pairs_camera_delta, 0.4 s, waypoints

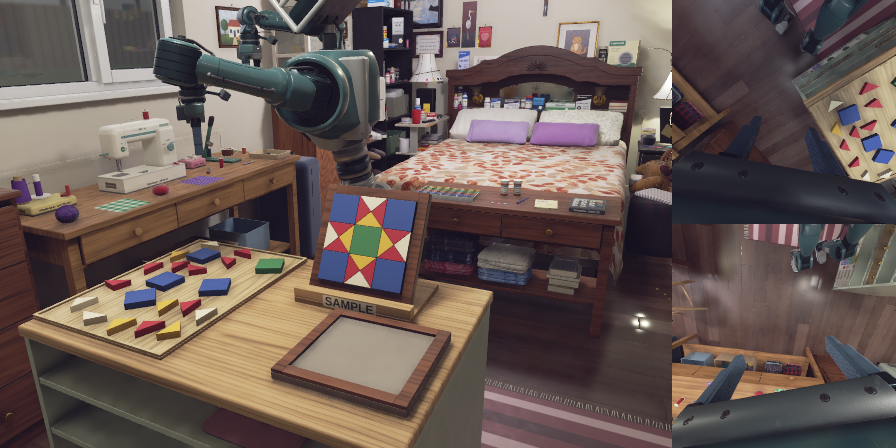R -282 -483 1783, 3 95 31, -13 31 -94, 110. L -364 -201 1390, 3 95 31, 26 30 -92, 62. Base. Camera 461, -3 -95 -31

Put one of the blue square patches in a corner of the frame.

R: position x=+0 y=+0 z=+0 rotation rx=+0.1 ry=+0.0 rz=+0.0 | L: position x=+27 y=+120 z=-82 rotation rx=-0.9 ry=-17.6 rz=-5.6 | base forward=+0 left=+0 turn_left=+0.0
